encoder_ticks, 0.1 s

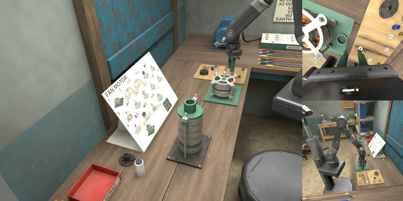R joints -15 33 107 0 39 -32, 447 39 101, 0 0 -100, 73 -68 0, 31. Torso joints 470. Base. Camera -145 1156 726, 63 -54 -56, -69 -72 -9
1875,2429,3271,2053,2492,1684,31,470,0,0,2048

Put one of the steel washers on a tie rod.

1924,2480,3265,2047,2447,1589,31,470,0,0,2048
